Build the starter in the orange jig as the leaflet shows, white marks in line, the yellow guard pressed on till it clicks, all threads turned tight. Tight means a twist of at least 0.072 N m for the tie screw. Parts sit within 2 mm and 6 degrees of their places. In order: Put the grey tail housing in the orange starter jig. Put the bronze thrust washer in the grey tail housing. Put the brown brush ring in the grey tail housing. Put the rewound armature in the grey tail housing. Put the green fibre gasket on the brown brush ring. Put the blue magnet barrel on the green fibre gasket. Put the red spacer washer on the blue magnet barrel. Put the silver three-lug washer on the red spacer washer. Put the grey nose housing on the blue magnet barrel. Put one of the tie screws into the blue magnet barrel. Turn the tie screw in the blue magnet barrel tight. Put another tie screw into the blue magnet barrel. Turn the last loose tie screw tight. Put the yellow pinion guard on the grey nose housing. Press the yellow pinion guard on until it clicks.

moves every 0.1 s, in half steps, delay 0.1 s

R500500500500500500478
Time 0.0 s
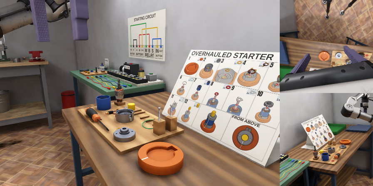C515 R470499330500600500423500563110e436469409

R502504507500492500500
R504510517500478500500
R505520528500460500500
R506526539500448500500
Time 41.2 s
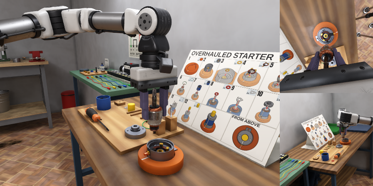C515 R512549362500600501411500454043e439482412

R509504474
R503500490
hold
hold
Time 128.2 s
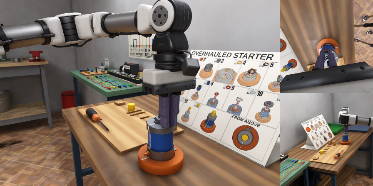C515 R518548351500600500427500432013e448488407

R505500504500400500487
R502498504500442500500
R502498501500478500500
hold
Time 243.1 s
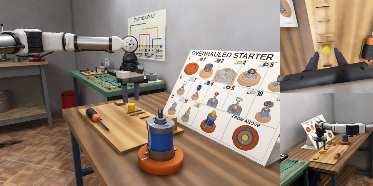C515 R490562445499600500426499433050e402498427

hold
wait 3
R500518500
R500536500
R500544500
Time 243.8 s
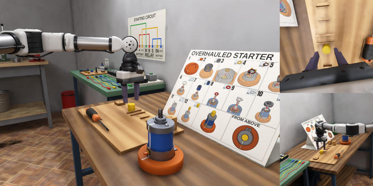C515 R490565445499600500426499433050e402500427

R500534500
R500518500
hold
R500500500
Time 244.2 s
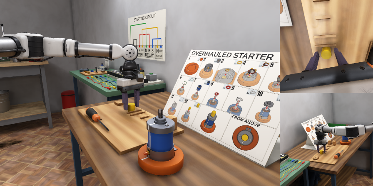C515 R490569445499600500426499433050e403502427

R500500500500500500472
hold
hold
hold
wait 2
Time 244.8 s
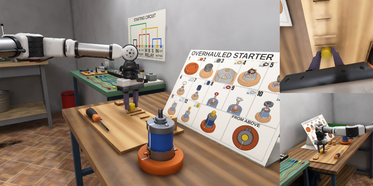C515 R490569445499600500426500433030e403502427

hold
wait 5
R501476496
R503452487
R511440454
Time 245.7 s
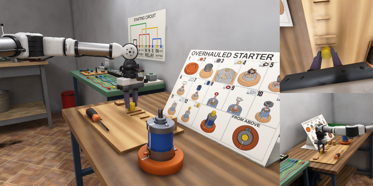C515 R491565444499600500426500433030e402499427

R521446418
R530452391e517478496
R534456381e528482495
R533458378
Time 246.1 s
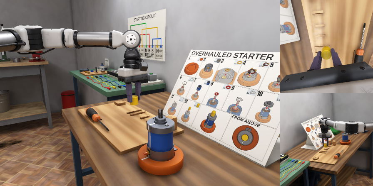C515 R496555424500600500426500433030e406494426

R532458377
R532458377
R532458377
R533458378
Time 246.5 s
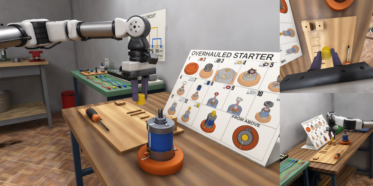C515 R502546400500600501426500433030e415489423

R533458378
R533458378
R532458380
R531464387
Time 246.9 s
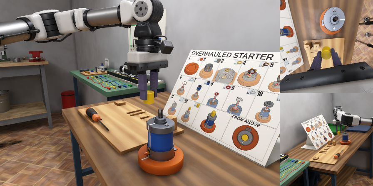C515 R510537372500600501426500433030e429483417

R526472399
R520484422
R516496445
R509502471
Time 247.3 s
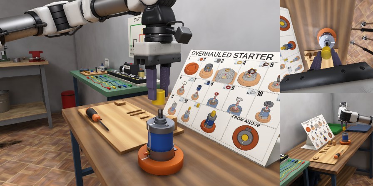C515 R513534359500600501426500433030e440480411

hold
hold
hold
hold
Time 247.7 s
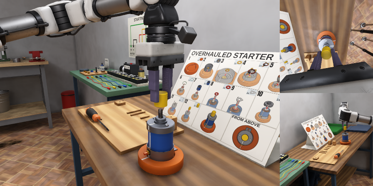C515 R514534357500600500426500433030e441480410

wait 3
R500502500
R500506503499500502500
R500508503
R499510502
R500512500
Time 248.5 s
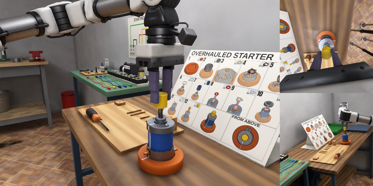C515 R514536358499600500426499433030e441481410

R500514500
R500512500
R500512500
R500512500
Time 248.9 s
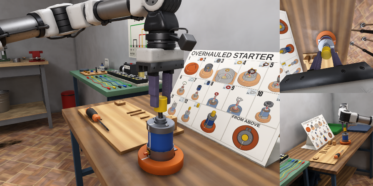C515 R514538358499600500426499433030e441482411

R500512500
R500512500
R500512500
R500512500
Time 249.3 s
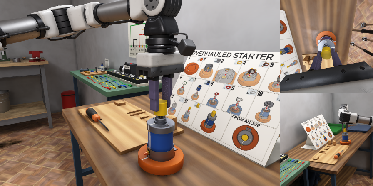C515 R514540358499600500426499433030e441483411

R500508500
R500506500
hold
R500504500
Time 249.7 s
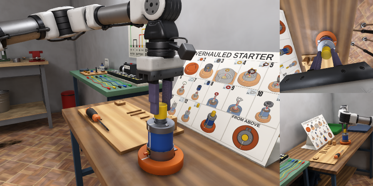C515 R514542358499600500426499433030e441484411

hold
R500504500
R500504500
R500506500
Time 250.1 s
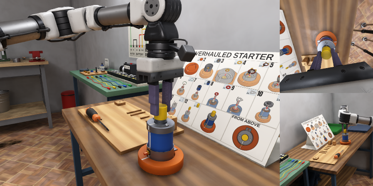C515 R514543358499600500426499433030e441484411

R500506500
hold
hold
hold
R500500500
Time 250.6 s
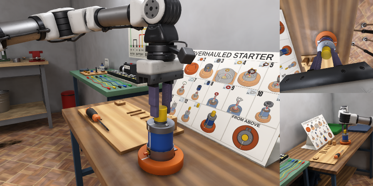C515 R514543358499600500426499433030e441485411

hold
hold
hold
hold
R500500500500500500516
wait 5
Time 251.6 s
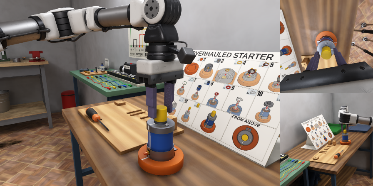C515 R514543358499600500426499433046e441485411

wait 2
R500486500
R500472500
R500466500501500498500
R499472502
R500484500
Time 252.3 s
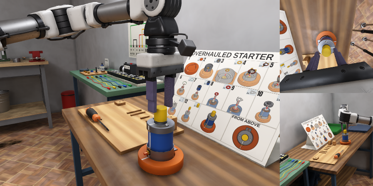C515 R514538358500600500426500433046e441482411

R500492500
hold
R500500500500500500460
R500502500500500500460
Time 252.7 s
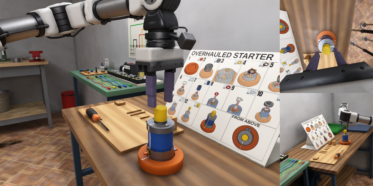C515 R514537358500600500426500433046e441481411

R500502500500500500460
R500500500
hold
R500500500500500500466
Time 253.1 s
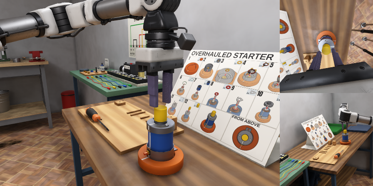C515 R514537358500600500426500433020e441481411

R500500500
hold
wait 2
R500504500
R500506500
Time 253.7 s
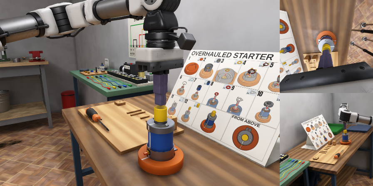C515 R514537358500600500426500433000e441481411

R500508500498500499500
R500508500
R500510500
R500510500
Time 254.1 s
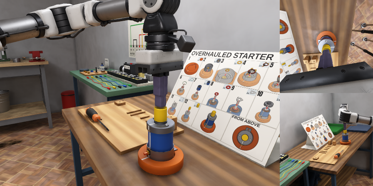C515 R514539358500600500426500433000e440482411

R500510500
R500514500
R500518500
R500522500
R500524500
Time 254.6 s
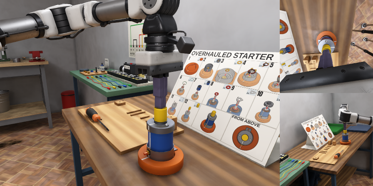C515 R514539358501600500426501433000e441482411

R500528500
R500532500
R500532500
hold
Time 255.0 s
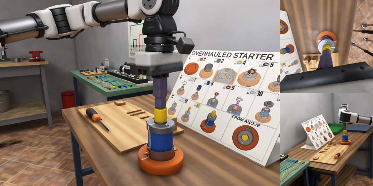C515 R514539358501600500426501433000e441483411

hold
R500506500
R498478499500500503540
R491440489499500502540
R478408473500500500540
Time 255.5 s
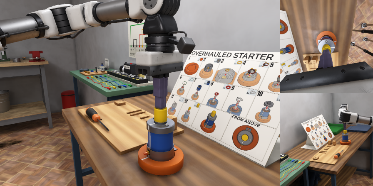C515 R514537358500600500426500433000e440480410

R461412453500500500540
R453434441500502500540
R453454447500500500540
R466466460500500500538
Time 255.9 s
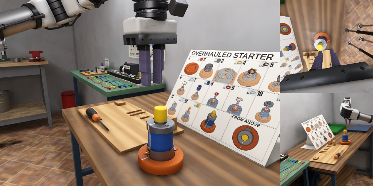C515 R505520347501600500426501433046e439471408

R481482479
hold
hold
R500502500
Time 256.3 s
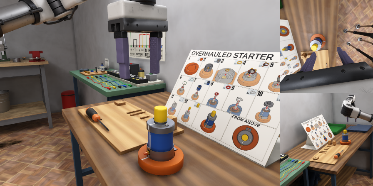C515 R503517344501600500426500433070e439470408

hold
hold
R500500500
hold
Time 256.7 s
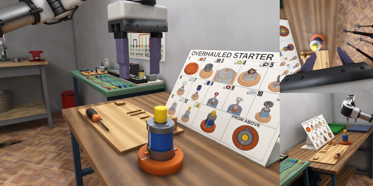C515 R503517344501600500426500433070e439470408

hold
hold
hold
hold
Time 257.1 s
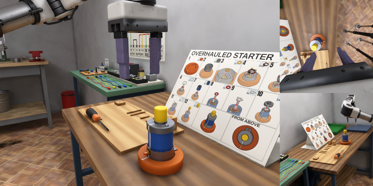C515 R503517344501600500426500433070e439470408

done
